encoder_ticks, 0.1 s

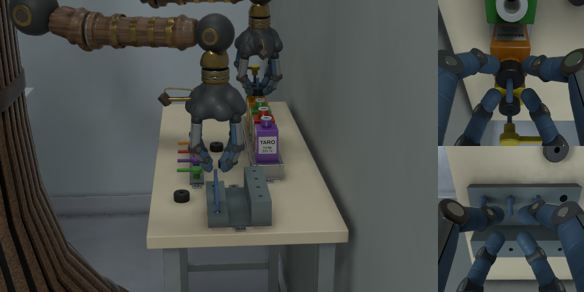R joints 69 -5 -51 94 -4 -91 -63, 502 -347 123, -1 0 -100, 71 70 0, 30, tips 0 -25 179, 25 0 179, 0 25 179, -25 0 179. L joints -29 17 16 76 -16 -95 59, 637 126 168, -1 20 -98, -70 -70 -14, 45, tips 0 32 179, 32 0 179, 0 -32 179, -32 0 179. Torso joints 712. Base. Camera 458 -1734 656, 3 94 -34, 100 -4 -1
2838,1994,1465,3117,2006,1012,1330,30,0,-25,179,25,0,179,0,25,179,-25,0,179,1717,2241,2231,2909,1865,968,2717,45,0,32,179,32,0,179,0,-32,179,-32,0,179,712,0,0,2048

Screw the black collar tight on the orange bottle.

2838,1994,1465,3117,2006,1012,1329,30,0,-25,178,25,0,179,0,25,179,-25,0,179,1690,2242,2267,2911,1855,971,2979,45,0,32,179,32,0,179,0,-32,179,-32,0,179,712,0,0,2048
